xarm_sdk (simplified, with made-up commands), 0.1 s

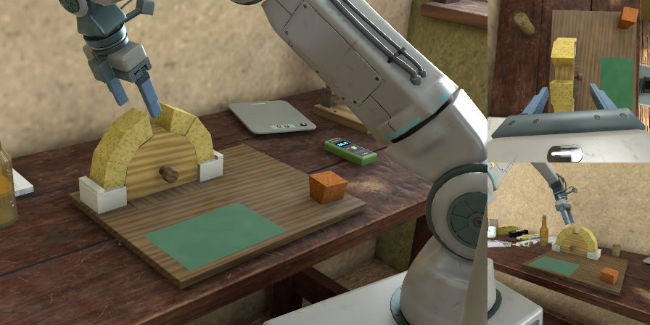R 665 161 200, 9 -40 -91, -96 -27 3, 81. Camera -338 581 569, 77 -50 -40, -52 -85 5
arm.set_servo_cartesian([664.9, 160.5, 200.2, 178.4, -24.4, -73.5])
arm.set_gripper_position(628)

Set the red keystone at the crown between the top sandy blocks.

arm.set_servo_cartesian([643.9, 125.9, 212.3, 176.5, -21.3, -64.3])
arm.set_gripper_position(536)
